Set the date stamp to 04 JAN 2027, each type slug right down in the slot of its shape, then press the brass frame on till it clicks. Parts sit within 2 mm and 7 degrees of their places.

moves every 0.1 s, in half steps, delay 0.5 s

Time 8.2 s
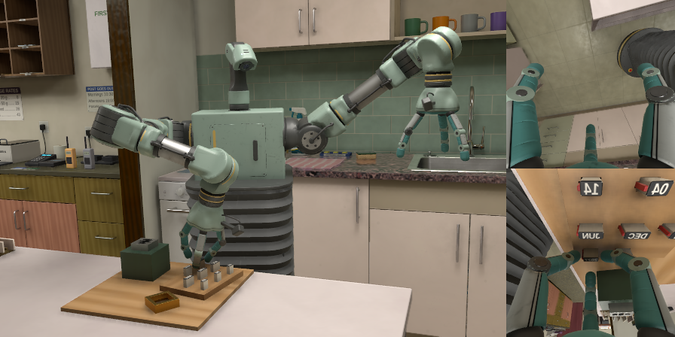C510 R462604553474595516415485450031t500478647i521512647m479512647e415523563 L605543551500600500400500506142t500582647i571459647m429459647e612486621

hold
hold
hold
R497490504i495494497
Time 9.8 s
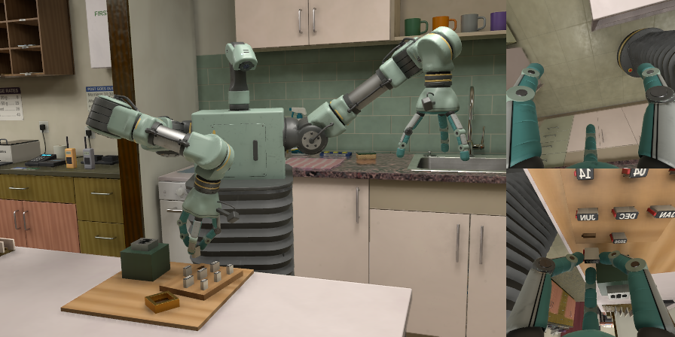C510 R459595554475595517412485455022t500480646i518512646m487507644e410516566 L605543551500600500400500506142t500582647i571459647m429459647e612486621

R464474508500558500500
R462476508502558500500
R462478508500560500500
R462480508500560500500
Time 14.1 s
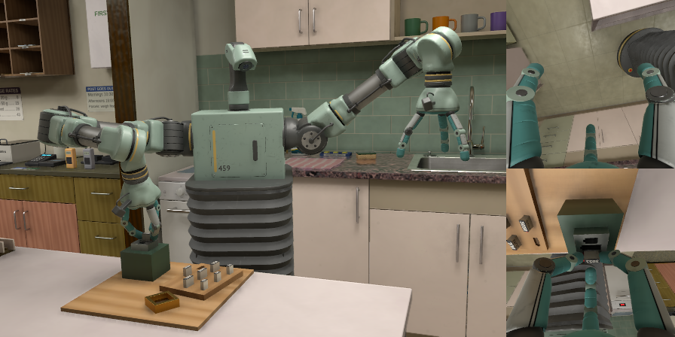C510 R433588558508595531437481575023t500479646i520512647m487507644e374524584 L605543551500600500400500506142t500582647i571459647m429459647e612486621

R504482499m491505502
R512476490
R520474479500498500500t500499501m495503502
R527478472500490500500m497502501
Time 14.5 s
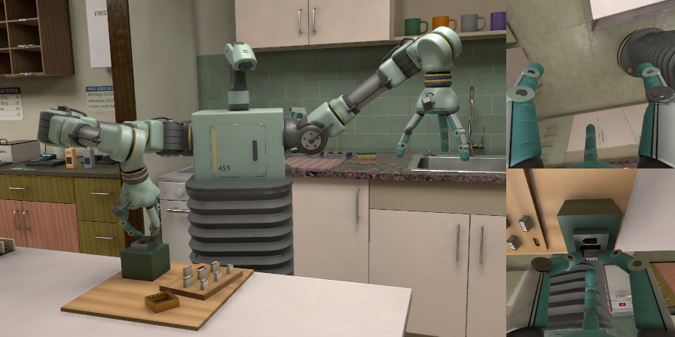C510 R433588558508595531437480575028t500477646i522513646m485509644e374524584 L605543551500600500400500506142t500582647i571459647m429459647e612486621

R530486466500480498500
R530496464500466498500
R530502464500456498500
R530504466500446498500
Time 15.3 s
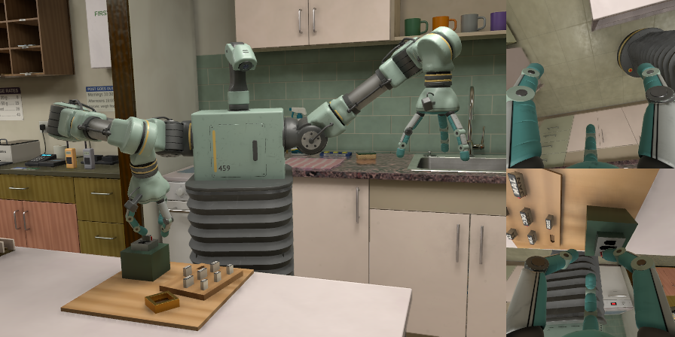C510 R440584549502594533424480562043t500470647i526515647m475515646e386519576 L605543551500600500400500506142t500582647i571459647m429459647e612486621

R526514466500438498500
R528516466500438498500
R526518466500438498500
R526518466500438498500
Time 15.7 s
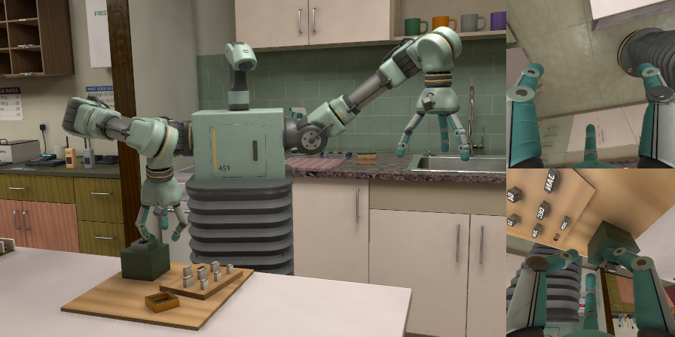C510 R446586542490594532405481525043t500470647i526515647m475515646e398517570 L605543551500600500400500506142t500582647i571459647m429459647e612486621

R526520468500440498500
R526524468500446500500
R525526470500454500500
R523528473500466500500
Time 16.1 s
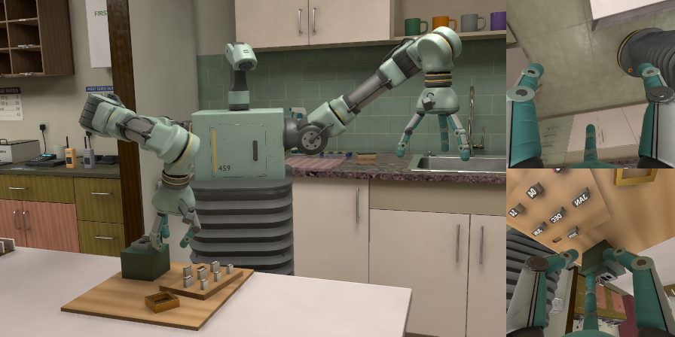C510 R451589535479594527403482487043t500470647i526515647m475515646e411516566 L605543551500600500400500506142t500582647i571459647m429459647e612486621

R518528479500478500500
R512526488
R505518493
R500510500
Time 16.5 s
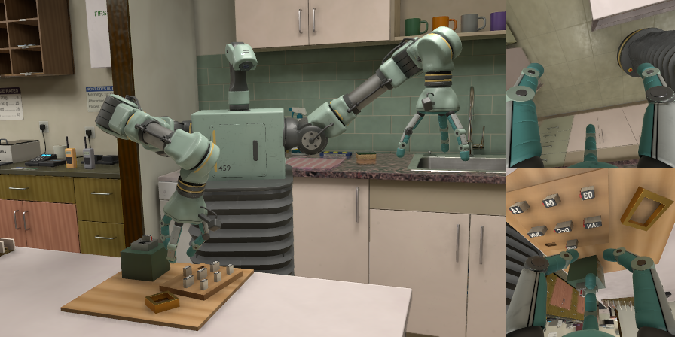C510 R456594528472594519412483456043t500470647i526515647m475515646e421518563 L605543551500600500400500506142t500582647i571459647m429459647e612486621

hold
hold
hold
hold
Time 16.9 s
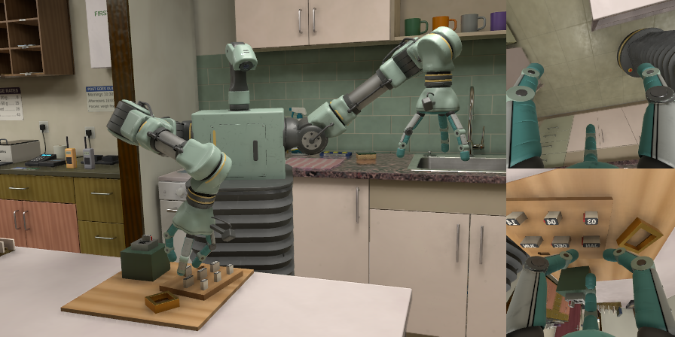C510 R458598526470594517415483450043t500470647i526515647m475515646e426521562 L605543551500600500400500506142t500582647i571459647m429459647e612486621

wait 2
R498504502
R498510502
R498518502
R500522502500498498500
R499520504
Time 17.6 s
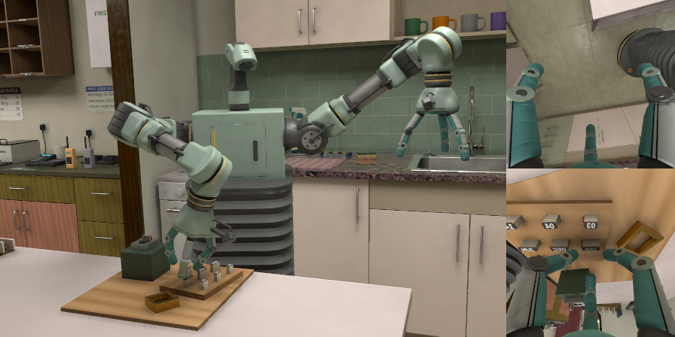C510 R458599526470594517415483450043t500470647i526515647m475515646e426522562 L605543551500600500400500506142t500582647i571459647m429459647e612486621

R499514504t500505500i496498500m503498500
R497506504500500500500t500506500i495498500m504498500
R498502502t500506500i495498500m504498500
R498500502t500502500i495497500m504498500
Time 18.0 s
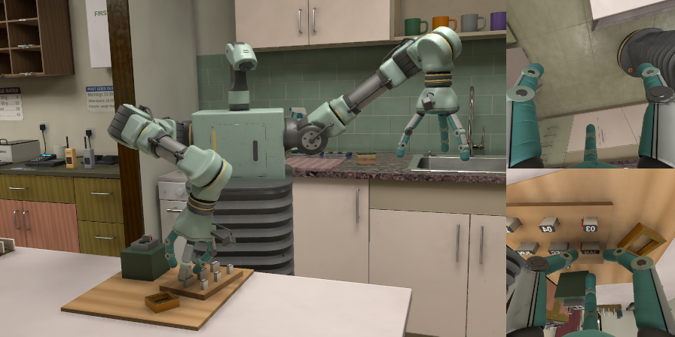C510 R458602525471594517415483450043t500470647i526515647m475515646e426524561 L605543551500600500400500506142t500582647i571459647m429459647e612486621

R498500502t500502499i499499500m501499500
Rt500506498i496497498m503498499
R500500502t500507497i494496497m504497498
Rt500505498i496497498m502499499
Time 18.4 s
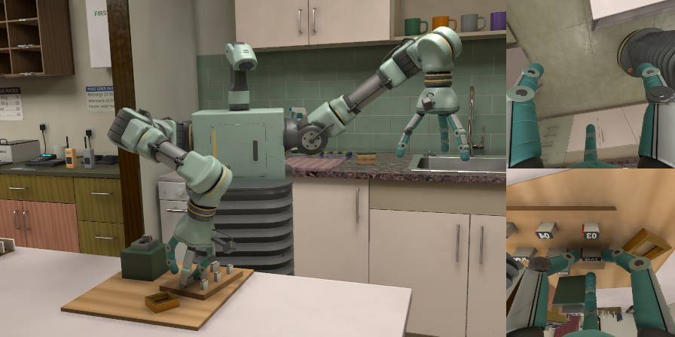C510 R458604525471594517416483449035t500475647i522513647m478513646e426525561 L605543551500600500400500506142t500582647i571459647m429459647e612486621

hold
Rt500503499i498495498
hold
hold
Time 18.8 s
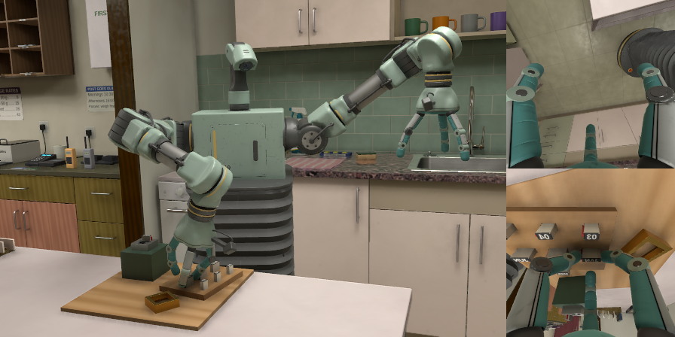C510 R458604525471594517416483449030t500477647i521514647m482511645e426526561 L605543551500600500400500506142t500582647i571459647m429459647e612486621

R497490504
R497482504
R493470507
R490460511
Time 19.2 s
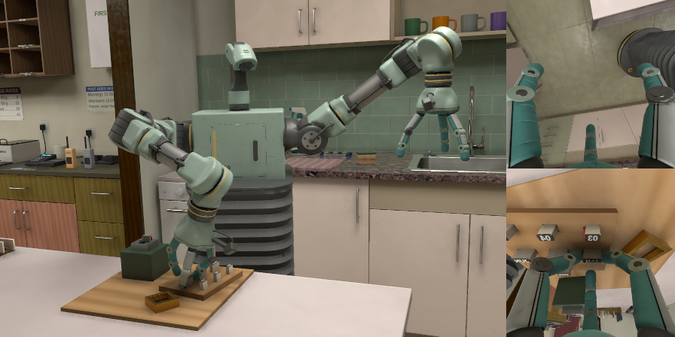C510 R458604525471594517416483449030t500477646i521514646m482511645e426526561 L605543551500600500400500506142t500582647i571459647m429459647e612486621

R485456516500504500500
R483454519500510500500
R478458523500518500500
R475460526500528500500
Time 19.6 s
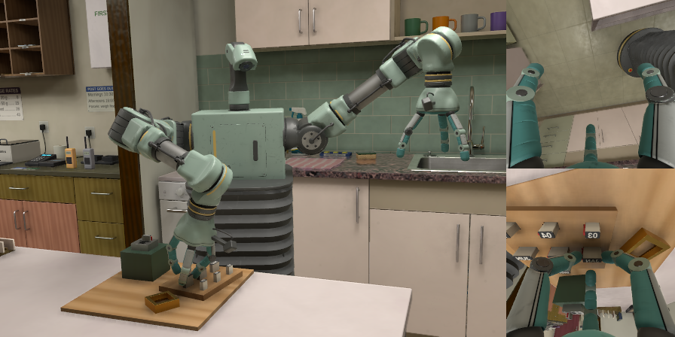C510 R458601526471594517415483449031t500477647i522514646m482511645e426524561 L605543551500600500400500506142t500582647i571459647m429459647e612486621

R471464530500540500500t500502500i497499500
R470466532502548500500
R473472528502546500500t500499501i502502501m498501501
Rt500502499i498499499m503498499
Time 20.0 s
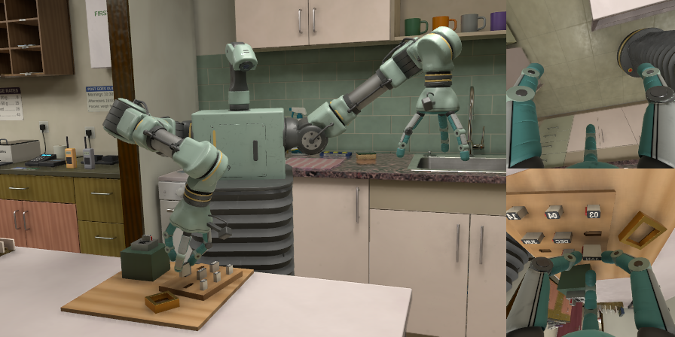C510 R455594529472594519412483456027t500479646i519510645m482511645e422518563 L605543551500600500400500506142t500582647i571459647m429459647e612486621

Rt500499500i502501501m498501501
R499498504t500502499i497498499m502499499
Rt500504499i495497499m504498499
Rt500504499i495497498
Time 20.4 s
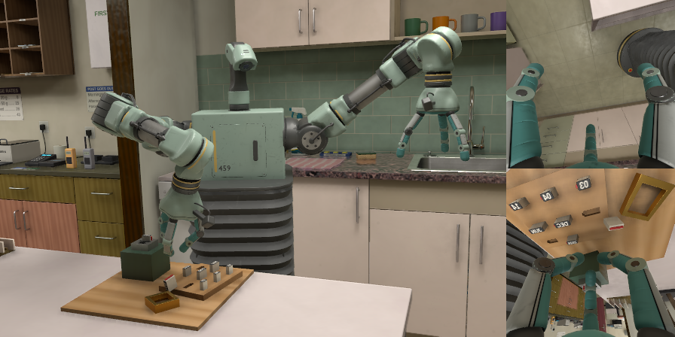C510 R451589533478594526404483478025t500480646i518510645m482511645e414515565 L605543551500600500400500507142t500582647i571459647m429459647e612486621

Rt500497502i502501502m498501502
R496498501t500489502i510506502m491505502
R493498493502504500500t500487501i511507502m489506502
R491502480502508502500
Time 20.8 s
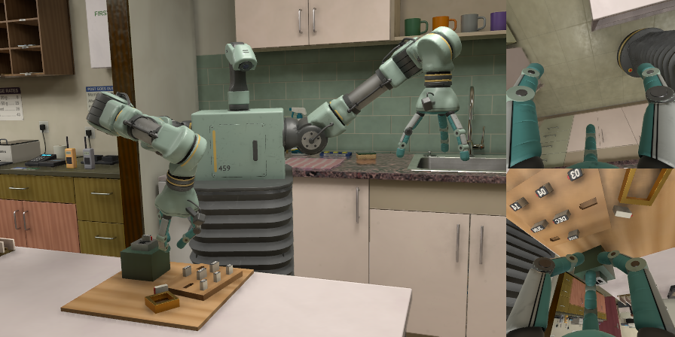C510 R450588534479594527403483483021t500482645i516509645m483510645e413515566 L606544551500600500400500507142t500582647i571459647m429459647e612486621

R486508463503512505500t500496500m496502500
R480516450505514505500i502501500
R476528439507516505500
R477536443505514505500
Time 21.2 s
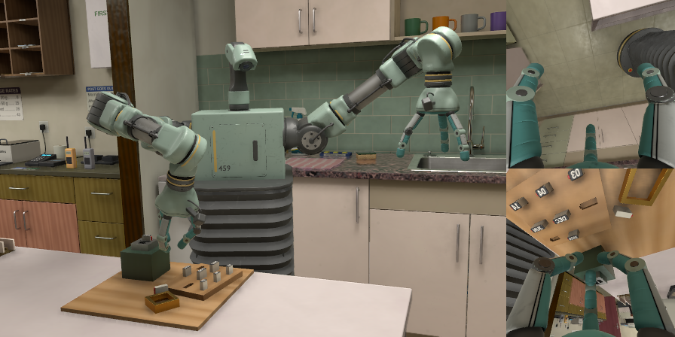C510 R450588533479594528403483484038t500472647i523514646m476514647e413515566 L605543551500600500400500506142t500582647i571459647m429459647e612486621

R481544456505512505500
R488540476504510503500
R493532491
R496520499
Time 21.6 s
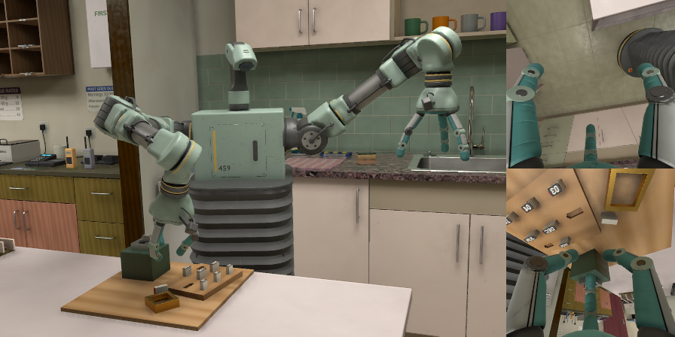C510 R447591525479592533402481491044t500470647i526515647m474515647e420520563 L605543551500600500400500506142t500582647i571459647m429459647e612486621

R498510502
hold
hold
hold
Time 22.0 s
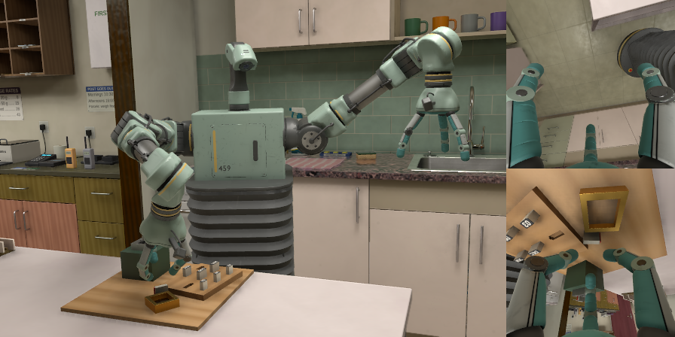C510 R445599519480591537402479497044t500470647i526515647m474515647e429529560 L605543550500600500400500506142t500582647i571459647m429459647e612486621

R497498506
hold
hold
hold
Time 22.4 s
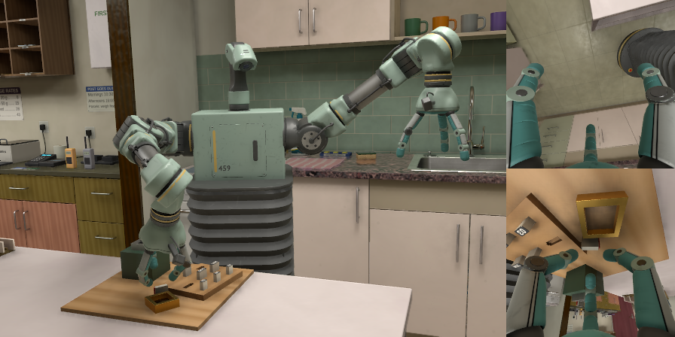C510 R445600518479591537402479497044t500470647i526515647m474515647e429530560 L605543551500600500400500507142t500582647i571459647m429459647e612486621

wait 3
R499498506
hold
hold
R497498506
hold
hold
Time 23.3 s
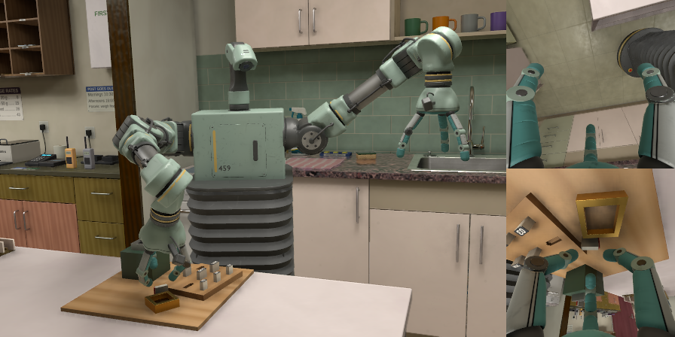C510 R445600519479591537402479497044t500470647i526515647m474515647e429530560 L605543551500600500400500506142t500582647i571459647m429459647e612486621

R497502506
R495510505
R495518505
R495524505
R497520504
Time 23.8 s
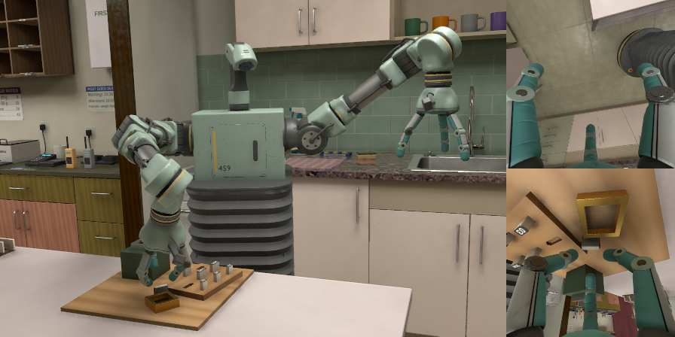C510 R445600519479591537402479497044t500470647i526515647m474515647e428530560 L605543551500600500400500506142t500582647i571459647m429459647e612486621

R497514504t500504500i497498500m504498500
R499506504t500505500i496497500
Rt500505500i496497500m504498500
R499500504t500505500i496497500m504497500
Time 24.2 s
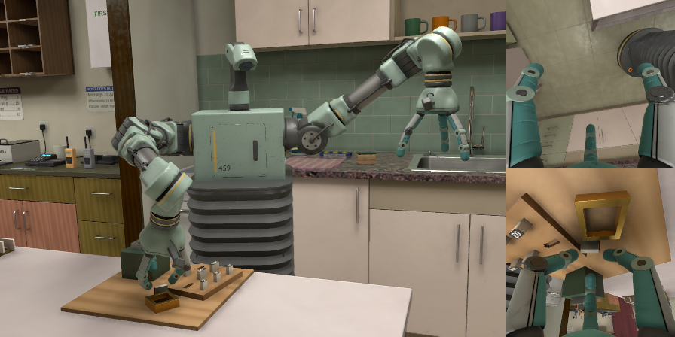C510 R444604519479591537402479497044t500470647i526515647m474515647e428532560 L605543551500600500400500506142t500582647i571459647m429459647e612486621

Rt500501500i499499500m501499500
Rt500504498i495497497m504497498
R497500504t500505497i493495496m505497497
Rt500506498i493494497m506497498
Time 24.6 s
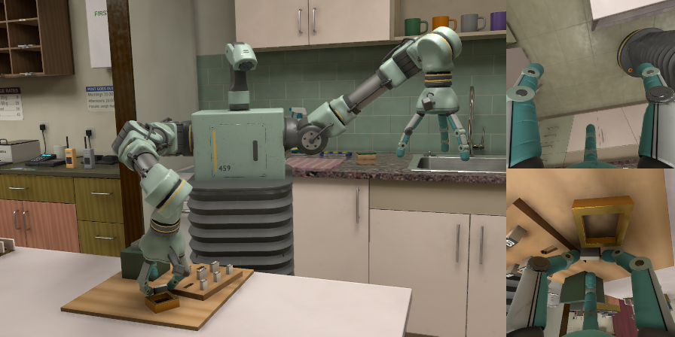C510 R444605519479591537402479497036t500474647i523513647m478513647e428533560 L605543551500600500400500506142t500582647i571459647m429459647e612486621

hold
hold
hold
hold
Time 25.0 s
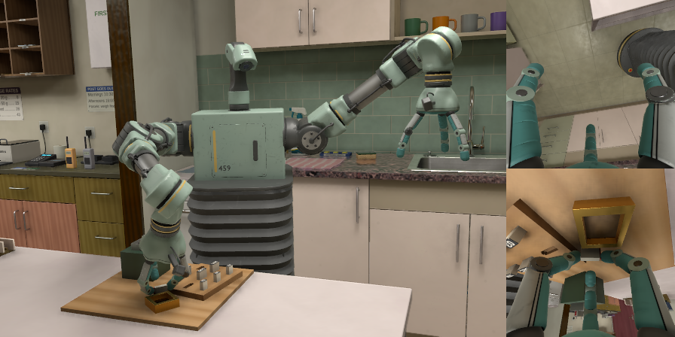C510 R444606519479591537402479497029t500476646i520514646m483510644e429534560 L605543551500600500400500506142t500582647i571459647m429459647e612486621

R499494504
R499488504
R499484504i495493498
R497482506
R497484508498502500500
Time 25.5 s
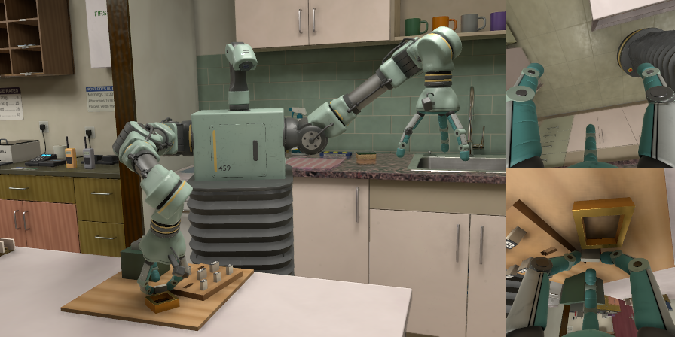C510 R444606519479591537402479497027t500476646i520514646m486508644e429534560 L605543551500600500400500506142t500582647i571459647m429459647e612486621

R497482508498506500500
R498482510496516499500i496492497
R498484512492528497500
R498486514487542494500
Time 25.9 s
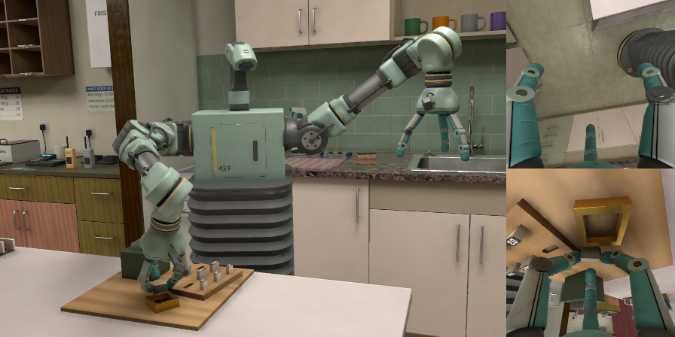C510 R445604519479591537402479497027t500476646i520514646m486508644e429532560 L605543551500600500400500506142t500582647i571459647m429459647e612486621

R497486516483556493500
R499486516479568494500
R501488518476574496500
R505490519476578500500
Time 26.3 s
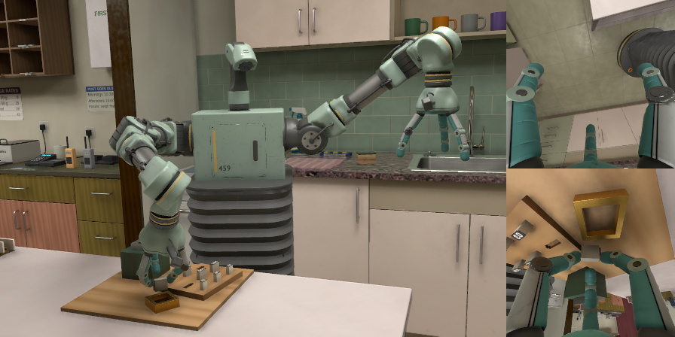C510 R445601520483592536402479506027t500476647i521513646m486508644e425530561 L605543551500600500400500506142t500582647i571459647m429459647e612486621

R505492519475578502500
R507494519477580506500
R507498519478580509500
R507500517480580511500
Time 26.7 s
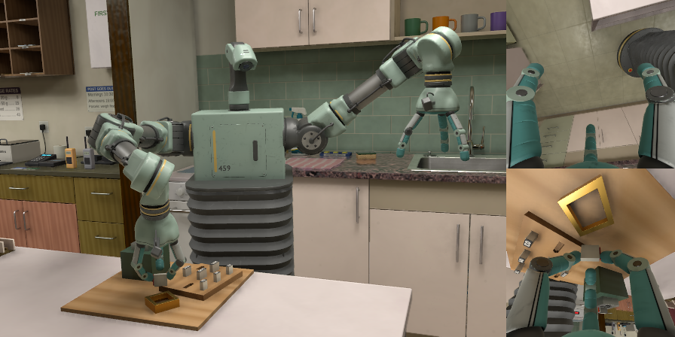C510 R445599522500597526414487550027t500476647i521513646m486508644e409528564 L605543551500600500400500507142t500582647i571459647m429459647e612486621

R506502515480578513500
R506504513481578515500
R506506511483578517500e511506494
R507508509487572518500
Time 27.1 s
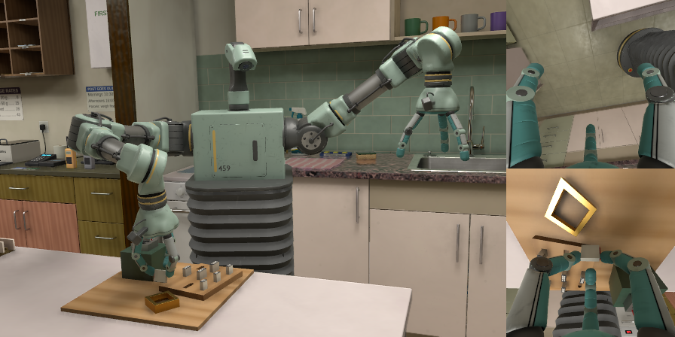C510 R447599524505599512444493582027t500476647i521513646m486508644e396528569 L605543551500600500400500506142t500582647i571459647m429459647e612486621

R505510509491564517500
R503510509494550513500
R501510508496536512500
R499510506499520506500
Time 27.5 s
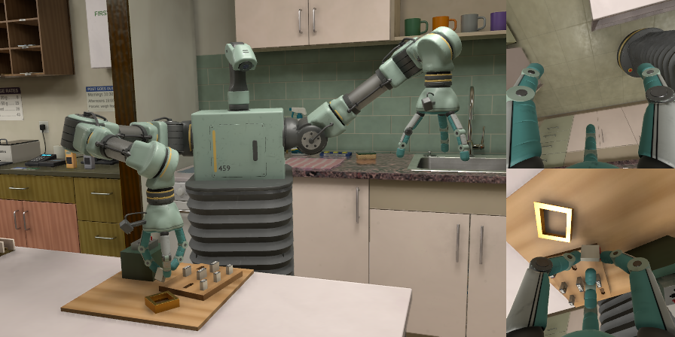C510 R448600526498600499489501599027t500476647i521513646m486508644e394527570 L605543551500600500400500506142t500582647i571459647m429459647e612486621

R499508506499510504500
hold
hold
Ri496492498
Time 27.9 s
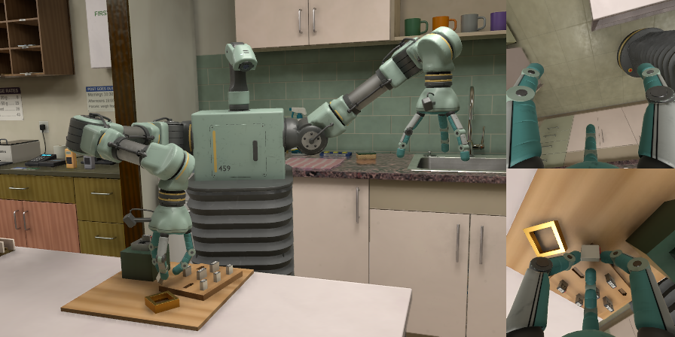C510 R449602527487599496524507597027t500476647i521513646m486508644e398528568 L605543551500600500400500506142t500582647i571459647m429459647e612486621

hold
R498498502
hold
hold
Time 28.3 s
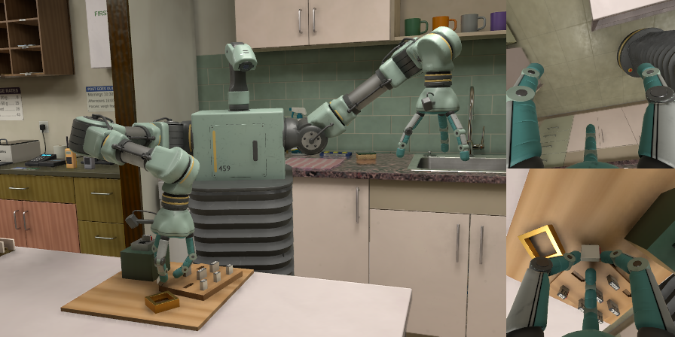C510 R449603527486599496527507596027t500476647i521513646m486508644e399529567 L605543551500600500400500507142t500582647i571459647m429459647e612486621

R498498502
hold
R498498500
hold
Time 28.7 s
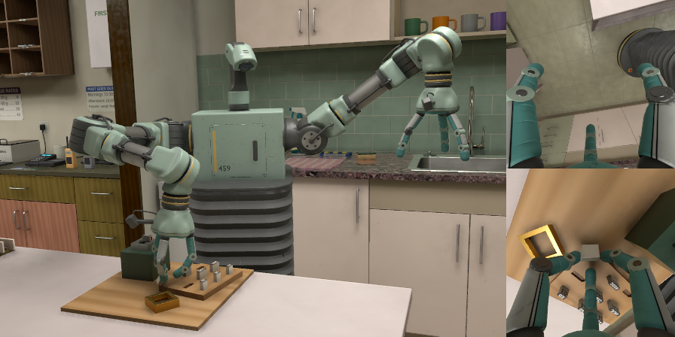C510 R449604527486599496526507596028t500476647i522512647m486508644e399529567 L605543551500600500400500506142t500582647i571459647m429459647e612486621

hold
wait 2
R499500504500502498500
R499502504
R501504504500504498500
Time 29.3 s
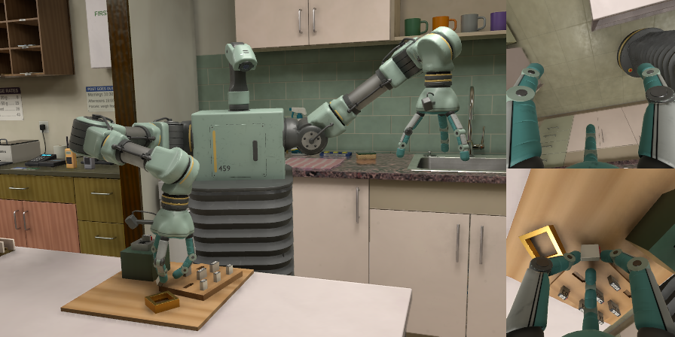C510 R449604527486599496526507596028t500476647i522512647m486508644e399529567 L605543551500600500400500506142t500582647i571459647m429459647e612486621

R504502503501502496500i494493497
R506502503501500492500
R506502503502500490500
R505502505502500488500
R505502505502500486500
R503504505505500485500
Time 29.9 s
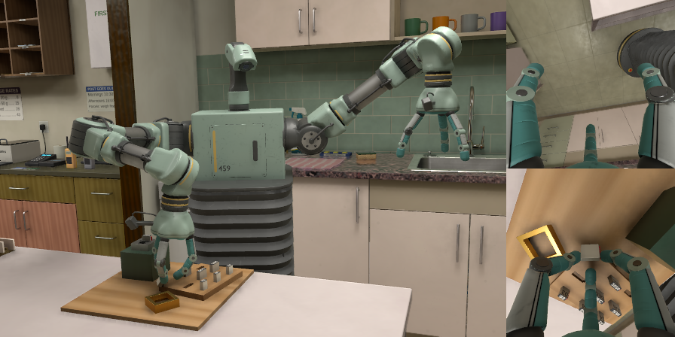C510 R449604527487599497528507596028t500476647i522512647m486508644e399530567 L605543551500600500400500506142t500582647i571459647m429459647e612486621

R501504504505500483500
R502504502503500484500
R502504502502500486500
R502502502502500490500
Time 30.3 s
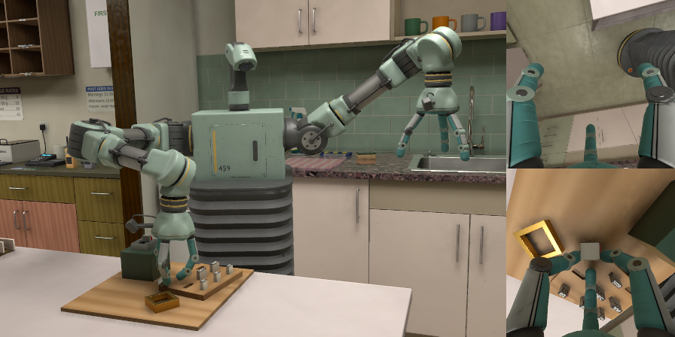C510 R451605527494600498528503596028t500476647i522512647m486508644e397532568 L605543551500600500400500506142t500582647i571459647m429459647e612486621

R500500502501500492500
hold
hold
hold
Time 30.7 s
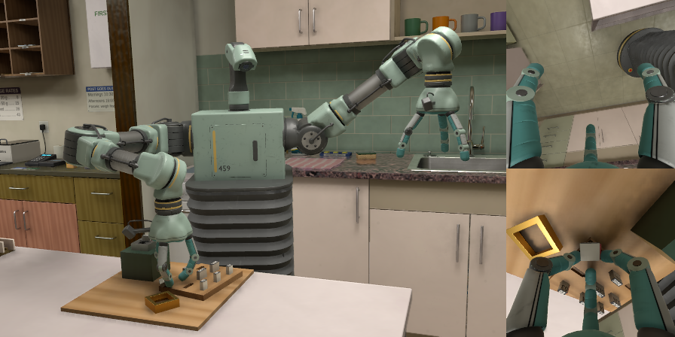C510 R452606528504600501529498596028t500476647i522512647m486508644e394536569 L605543551500600500400500507142t500582647i571459647m429459647e612486621

Rt500503499i497497499
R497498504t500499500i499500500
Rt500498500i501501500m499501500
Rt500498500i503501500m497502500
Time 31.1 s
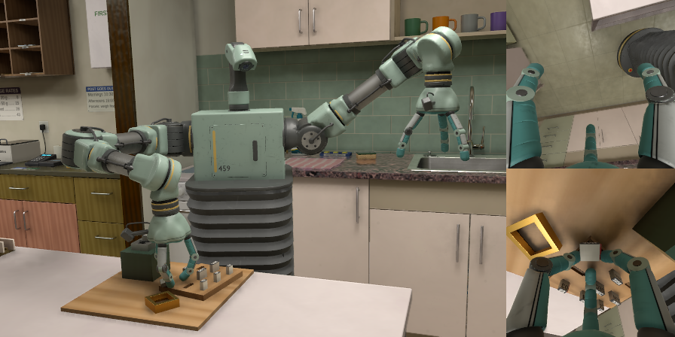C510 R452606528507600501528497596028t500476647i522512647m486508644e392537570 L605543551500600500400500507142t500582647i571459647m429459647e612486621

Rt500497500i504502500m496502500
R500496502t500501500i501500500m499500500
R500494502t500498500i504502500m494503501
R500490502m493504502
R498486502i502501500m493504502
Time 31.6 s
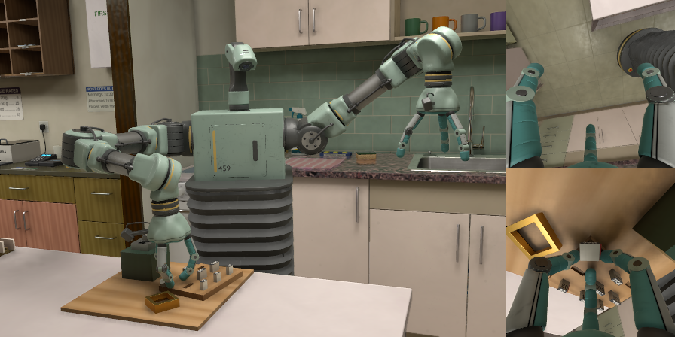C510 R452606528507600501528497596031t500473647i522513646m485509644e392536570 L605544551500600500400500506142t500582647i571459647m429459647e612486621

R498486502500498500500
R498486502500494500500t500499500m497502501
R498486502500484502500
R497486504500468502500
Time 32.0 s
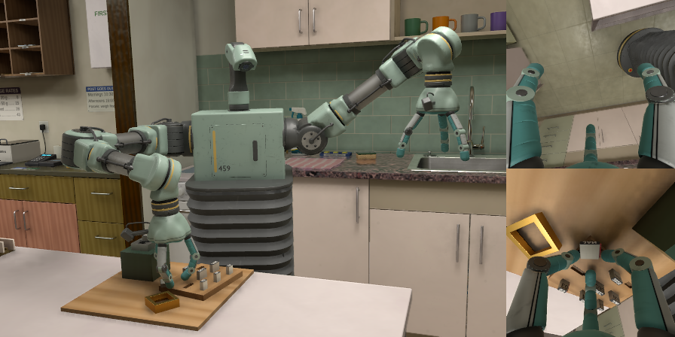C510 R452606528507600501528497596039t500471647i526515646m479512645e392536570 L605543551500600500400500506142t500582647i571459647m429459647e612486621

R497486504497450504500
R495488505497430504500
R493488507495414505500
R491488507495400505500
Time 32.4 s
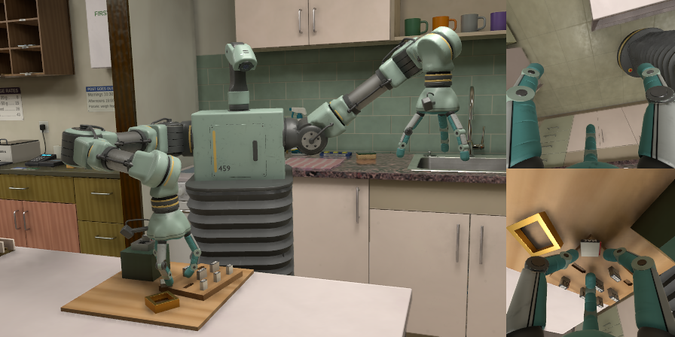C510 R452604528507600502525497597043t500470647i526515646m475515647e393535570 L605543551500600500400500506142t500582647i571459647m429459647e612486621

R489488506495390505500
R487488504493386503500
R485488504493384503500
R482490501492386501500
